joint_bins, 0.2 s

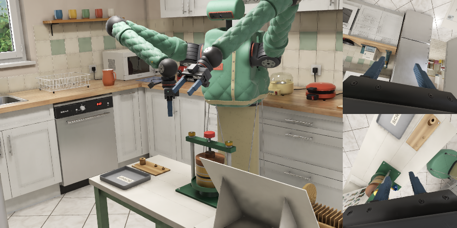R joints 118 31 -124 105 106 -64 129, 772 -100 330, 6 2 -100, -90 -42 -6, 46. L joints 131 19 -145 94 47 -14 -83, 996 57 480, 77 -35 -54, 41 91 -1, 74. Torso joints 740. Base. Camera 2416 625 762, -89 -39 -24, -39 92 -5

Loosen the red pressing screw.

128 127 127 128 131 125 133 107 125 128 129 125 192 122 72 172 129 128 128 128
